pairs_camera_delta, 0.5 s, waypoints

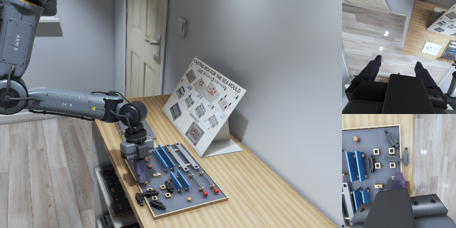R -95 202 989, 9 98 19, -85 17 -50, 0. L -216 -612 1456, -8 89 44, 40 43 -81, 94. Base. Camera 665, 8 -89 -44

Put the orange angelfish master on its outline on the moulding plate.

R: position x=-2 y=-15 z=-3 rotation rx=+0.5 ry=-0.2 rz=+0.3 grip=+34 | L: position x=+0 y=+0 z=+0
